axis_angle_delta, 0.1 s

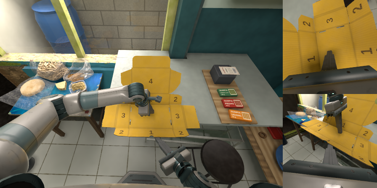R 343 -74 29, 75 43 -51, 50 -87 0, 0. L 512 -46 18, 18 -32 -93, -98 0 -19, 0. Base. Head 2 53. Camera 124 3 705, 60 2 -80, 3 -100 0

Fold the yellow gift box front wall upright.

right position: 2.7 -0.4 1.9; rotation: -0.06 -0.78 -0.62 0.5
left position: -0.2 0.1 -1.3; rotation: 0.35 0.87 -0.34 0.9
base: 0.0 0.0 0.0
head: 0.1 -0.1
